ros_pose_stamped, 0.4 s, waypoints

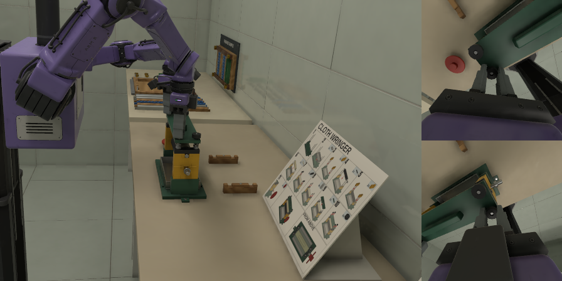R 413 -64 206, 0 0 -100, -29 -96 0, 24. L 415 185 207, 0 0 -100, -69 -72 0, 24. Base. Camera 236 -1285 605, 21 92 -32, 98 -19 8
right_pose: {position: {x: 0.4130, y: -0.0645, z: 0.2064}, orientation: {x: 0.989, y: -0.145, z: -0.002, w: 0.001}}
right_gripper: {position: 0.0241}
left_pose: {position: {x: 0.4147, y: 0.1847, z: 0.2069}, orientation: {x: 0.928, y: -0.372, z: 0.003, w: 0.000}}
left_gripper: {position: 0.0241}
base: {forward: 0.0000, left: 0.0000, turn_left: 0.000}

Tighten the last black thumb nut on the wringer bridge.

right_pose: {position: {x: 0.4138, y: -0.0638, z: 0.2067}, orientation: {x: 1.000, y: -0.003, z: -0.002, w: 0.002}}
right_gripper: {position: 0.0342}
left_pose: {position: {x: 0.4137, y: 0.1850, z: 0.2069}, orientation: {x: 0.974, y: -0.228, z: 0.002, w: 0.000}}
left_gripper: {position: 0.0391}
base: {forward: 0.0002, left: 0.0000, turn_left: 0.000}
